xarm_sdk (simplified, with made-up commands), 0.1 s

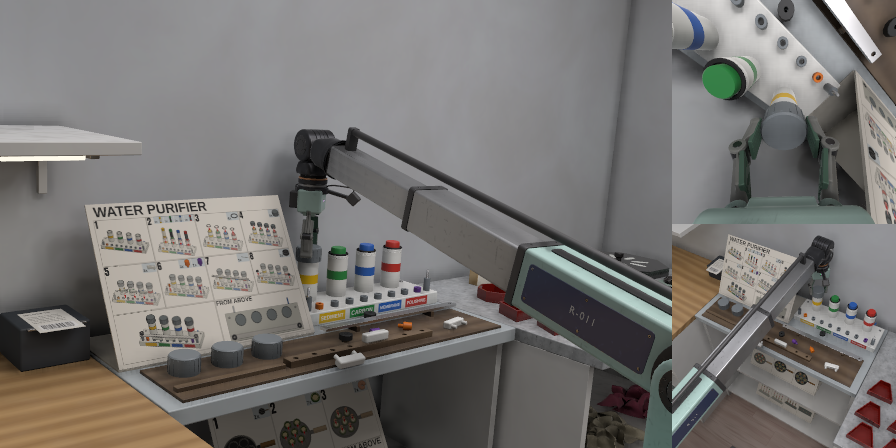R 992 -95 144, 0 0 -100, -68 74 0, 54. Base. Camera -327 943 495, 75 -64 -17, -64 -77 6
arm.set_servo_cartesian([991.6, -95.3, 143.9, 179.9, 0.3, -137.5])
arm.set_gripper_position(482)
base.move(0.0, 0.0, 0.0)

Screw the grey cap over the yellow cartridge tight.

arm.set_servo_cartesian([991.5, -95.2, 144.0, 179.9, 0.3, -172.0])
arm.set_gripper_position(398)
base.move(-0.2, 0.0, 0.0)
